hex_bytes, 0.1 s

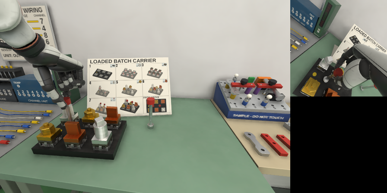R -285 197 429, 1 100 2, 10 -2 100, 9, tips 12 46 177, 30 90 178, 9 63 99, -14 58 88, -31 58 79. Base. Camera 1180, 0 40 92, 100 1 0

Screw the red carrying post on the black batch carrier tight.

800800800800800800FFF8138017FA7EE800800800800800800800800800800800800800800
